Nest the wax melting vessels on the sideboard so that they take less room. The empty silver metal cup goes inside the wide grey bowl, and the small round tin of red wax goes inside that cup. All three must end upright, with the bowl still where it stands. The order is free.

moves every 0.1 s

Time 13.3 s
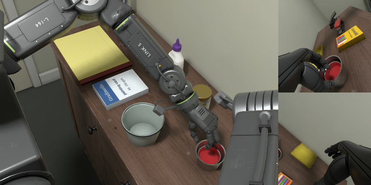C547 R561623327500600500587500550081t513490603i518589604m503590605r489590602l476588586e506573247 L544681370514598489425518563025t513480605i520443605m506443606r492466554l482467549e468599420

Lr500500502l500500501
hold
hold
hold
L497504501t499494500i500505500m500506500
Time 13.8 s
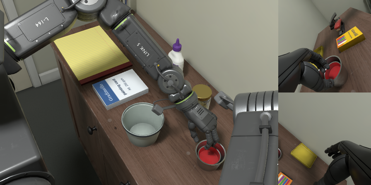C547 R561623326500600500587500550081t513490603i518589604m503590605r489590602l476588586e506573247 L544681370515598488425519563023t513478605i520443605m506443606r492466555l482467550e467600422

L495510502
L495514502t500494500i500505500m500506500
L495515502t500494500i500506500m500506500
L497511501t500499500i500505500m500506500
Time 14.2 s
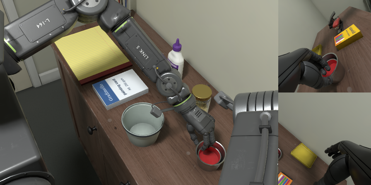C547 R561623327500600500587500550081t513490603i518589604m503590605r489590602l476588586e506573247 L543684371515598488425519563010t513472605i520449605m506450606r492466555l482467550e468603423

L498508500i499506500m500506500
Li499506500m500506500
Li500506500
Lt501495499i500501499m500502499
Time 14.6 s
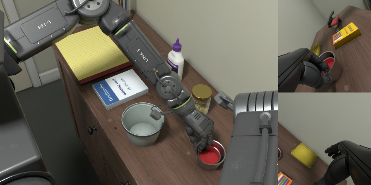C547 R561623326500600500587500550081t513490603i518589604m503590605r489590602l476588586e506573247 L543686371515598488425519563003t512472605i520456606m506457606r492466555l482467550e468604423

Lt501489497i499502498m499503497r500500499l500500499
Lt502483494i498504497m499506496r500500497l501500498
Lt502482493i498507497m499508495
L497494501498500497500i498508497m499509495l501500498
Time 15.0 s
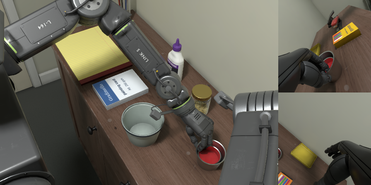C547 R561623327500600500587500550081t513490603i518589604m503590605r489590602l476588586e506573247 L543687371515598488425519563000t513468604i519456605m505456605r492466553l482467548e468604423

L494485503494500493500t501485494r500500498l501500498
L486475507492500491500r500500498
L474466514493500492500r500500498l500500498
L463460519494500493500
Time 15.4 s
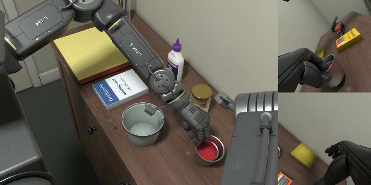C547 R561623327500600500587500550081t513490603i518589604m503590605r489590602l476588586e506573247 L540681372522596482427529562000t513467604i519456605m504457605r492466551l483467546e462604430

L456456522496500495500r500500498l500500498
L452458523496500496500
L449462525497500497500
L446468527497501497500t500486494r500499498l500499499
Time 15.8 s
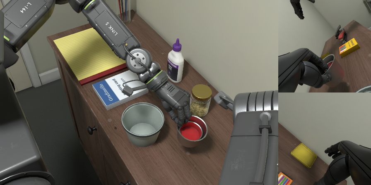C547 R561623326500600500587500550081t513490603i518589604m503590605r489590602l476588586e506573247 L526667380527594478428535560000t513467604i519456605m504457605r492466549l482467545e446596440

L442475529
L441483529498501499500
L440490529
L446496525
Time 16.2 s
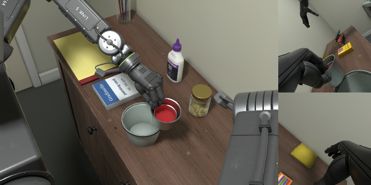C547 R560623327500600500587500550081t513490603i518589604m503590605r489590602l476588586e506573247 L508661389530592476429538560000t512467603i519456605m504457605r492465548l482466544e424595449

L456499520t500486495r499499499l500499499
L470500513
L483500507
L492500503
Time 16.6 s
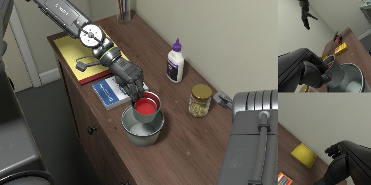C547 R560623327500600500587500550081t513490603i518589604m503590605r489590602l476588586e506573247 L497661394530592476429538559000t512468604i519456605m504457605r491465547l482465543e410597451

hold
hold
hold
hold
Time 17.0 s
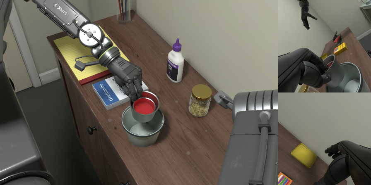C547 R560623327500600500587500550081t513490603i518589604m503590605r489590602l476588586e506573247 L496661395529593476429538560000t512468604i519456605m504457605r491465547l482465543e409597451

Le498509503
Le496514504
Le495520505
Le494521505
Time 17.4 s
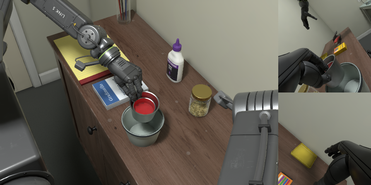C547 R560623327500600500587500550081t513490603i518589604m503590605r489590602l476588586e506573247 L496661394529593476429538560000t512468604i519456605m504457605r491465547l482465543e408600452

Le491524506
Le493528505
Le492531505
Le493532504
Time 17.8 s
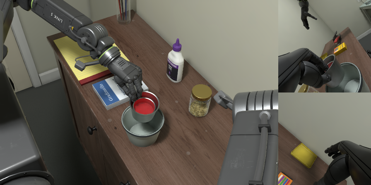C547 R560623327500600500587500550081t513490603i518589604m503590605r489590602l476588586e506573247 L496661394529593476429538560000t512468604i519456605m504457605r491465547l482465543e405608454

Lt499486495i499508496r500499500e494532503
L499500500e495532502
L499508500501500501500e500524501
L500518499502499503500
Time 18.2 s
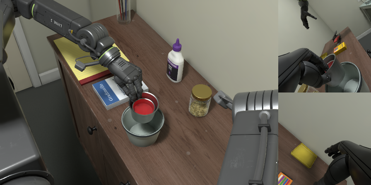C547 R560623327500600500587500550081t513490603i518589604m503590605r489590602l476588586e506572247 L496662395528593476429537560000t511468604i519456604m504457605r491464547l482465543e404618455

L501530497505500505500
L502539495506500507500
L502539494507501508500e519526499
L502533495507500508500e513551495
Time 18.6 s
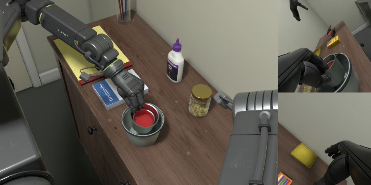C547 R561623327500600500587500550081t513490603i518589604m503590605r489590602l476588586e506572247 L497674393521596482427527562000t511468604i519457604m504457605r491464547l482465543e409621455

L501528496507500508500e506568491
L501523498509499509500e506578484
L501521500510499511500e511578477
L501518500511498512500e516572472
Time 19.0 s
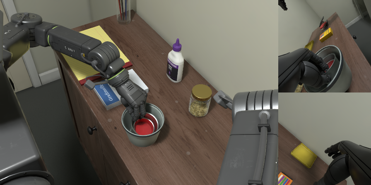C547 R560623327500600500587500550081t513490603i518589604m503590605r489590602l476588586e506573247 L497682393510599491425513565000t511468604i519457604m504457605r491464547l482465543e412644451

L501517500511498513500e521560471
L500512500509499510500e518541477
Lt500485494i499506498
L499503499503500503500
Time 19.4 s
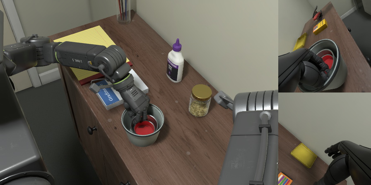C547 R561623327500600500587500550081t513490603i518589604m503590605r489590602l476588586e506573247 L497685393500600500423500564000t511469604i519458604m504457605r491464547l482465543e417659444

hold
hold
hold
L499500500501500501500t500489496i500503498m500505497e504503497
L500500499502500502500t500497499i500501499m500501499e506506495
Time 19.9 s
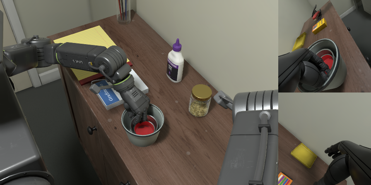C547 R560623327500600500587500550081t513490603i518589604m503590605r489590602l476588586e506573247 L497686393499600501423499564000t511469604i519458604m504457605r491464547l482465543e417660443

L500500499503500503500t500501500i500499500m500499500e509509492
L501499499503500503500t500501500i500498500m500498500
L502496498t500501499i500498500m500498500e510509492
L503491497500500500500t500502499i500497500m500497500e509508493
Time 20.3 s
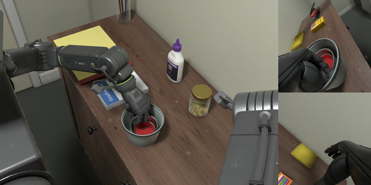C547 R561623327500600500587500550081t513490603i518589604m503590605r489590602l476588586e506572247 L497686393495600504424494564003t511471605i519456604m504455604r491464547l482465543e420662441

L503481497499500498500t500506500i500492501m500492501r500500501l500500501e508507494
L502474499498501497500t501512500i500486501m500486501r500500503l501502502
L500477500498501497500t501515500i500482501m500482500r500501503l500502505
Lt501510500m501486500r500502505l500501503
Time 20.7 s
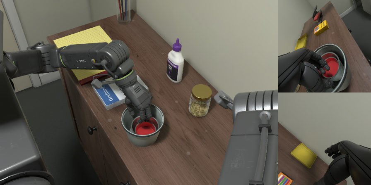C547 R561623327500600500587500550081t513490603i518589604m503590605r489590602l476588586e506572247 L498679392498600502424497565026t512481604i519443605m504442605r491464549l482467545e422663440

L499494500i501492500m501492500r500501503l500500502
Lr500500503l501500501
Lr500500502l501500501
Lt501500500i500499500l500500501
Lr500500502l500500501
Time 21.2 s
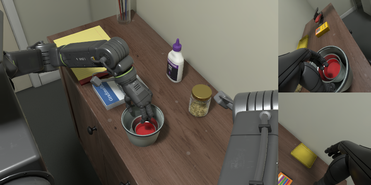C547 R561623327500600500587500550081t513490603i518589604m503590605r489590602l476588586e506572247 L498678392499600501424498565039t513487604i520435605m505435605r491466554l482467548e422663440

Ll500500501
L499495500499500499500r500500501l500500501
L500486499497501496500r500501501l500500501e498490507
L499473500494503493500e494480514
L498461501491504490500l501500501e489470520
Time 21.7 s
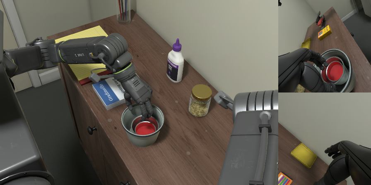C547 R561623327500600500587500550081t513490603i518589604m503590605r489590602l476588586e506572247 L499673392503600498425504566039t513487604i520435605m505435605r491466556l482467549e422661442

L492453506489505488500e479463524
L484450512488505488500e468465522
L476451519488505488500e458469518
R498499500 L470454524489504489500
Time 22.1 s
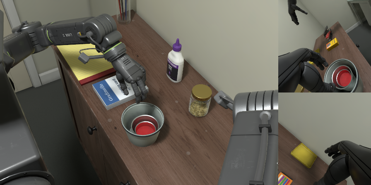C547 R561623327500600500587500550081t513490603i518589604m503590605r489590602l476588586e506572247 L495658396516598485430522568039t513487604i520435605m505435605r491466556l482467550e413650449

L471461524491504491500
L475469521493503493500
L483479514495503496500
L490488508
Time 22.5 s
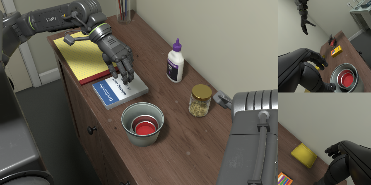C547 R560623327500600500587500550081t513490603i518589604m503590605r489590602l476588586e506572247 L487648402522595477435532569039t513487604i520435605m505435605r491466556l482467550e400643451

hold
hold
hold
hold
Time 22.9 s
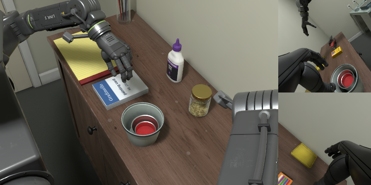C547 R560623327500600500587500550081t513490603i518589604m503590605r489590602l476588586e506572247 L487647402522595476435532569039t513487604i520435605m505435605r491466556l482467550e399642451

hold
hold
hold
hold
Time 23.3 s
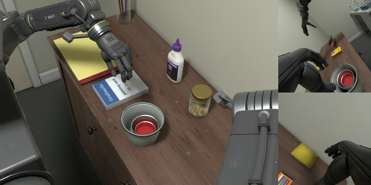C547 R560623327500600500587500550081t513490603i518589604m503590605r489590602l476588586e506572247 L487647402522595476435532569039t513487604i520435605m505435605r491466556l482467550e399642451

hold
hold
hold
hold
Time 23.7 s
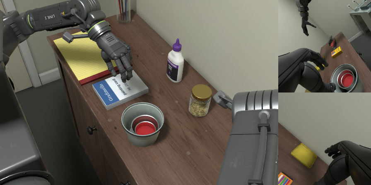C547 R560623327500600500587500550081t513490603i518589604m503590605r489590602l476588586e506572247 L487647402522595476435532569039t513487604i520435605m505435605r491466556l482467550e399642451

done
